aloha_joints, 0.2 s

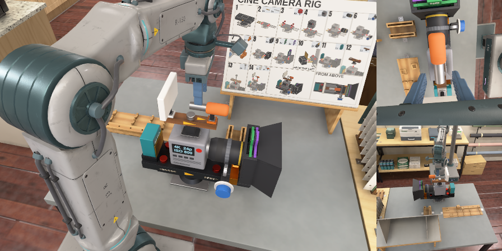R joints 30 -3 16 102 0 80 76, 422 -91 366, 1 -1 -100, -100 0 -1, 44. Torso joints 580. Base. Camera -112 -196 795, 68 18 -71, 23 -97 -2
[0.526, -0.048, 0.271, 1.789, 0.004, 1.391, 1.319, 0.40, 0.580, 0.000, 0.000, 0.000]

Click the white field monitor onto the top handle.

[0.522, -0.048, 0.267, 1.701, 0.004, 1.481, 1.319, 0.40, 0.580, 0.000, 0.000, 0.000]
